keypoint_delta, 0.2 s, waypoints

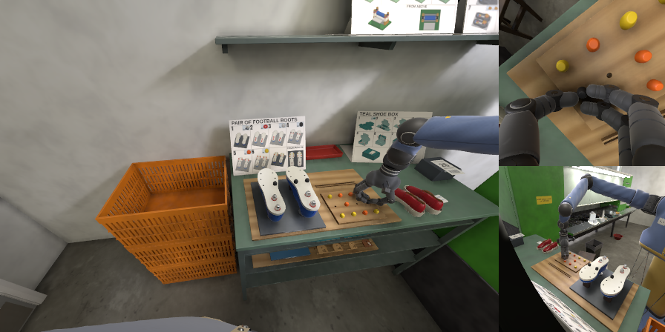R 539 612 486, 0 100 0, -87 0 49, 7, tips 0 -17 158, 15 16 160, -15 8 159. Base. Camera 638, 0 64 77, 100 1 0

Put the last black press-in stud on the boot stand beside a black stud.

R499486500494501504506501497t500505498i500495498m500499500
